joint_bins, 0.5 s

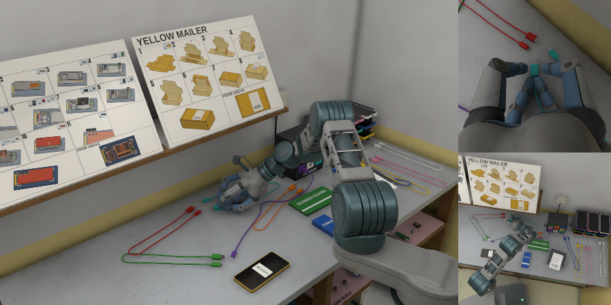R joints 3 48 60 85 -50 18 76, 700 -198 22, 62 39 -68, -3 -86 -52, 22, tips 0 -31 158, 31 0 158, 0 10 159, -10 0 159. Torso joints 579. Base. Camera 37 814 854, 48 -74 -47, -85 -53 -1

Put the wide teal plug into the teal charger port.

128 129 128 129 127 127 127 45 128 132 128 124 128 128 126 144 129 114 130 127 128 128 128 128
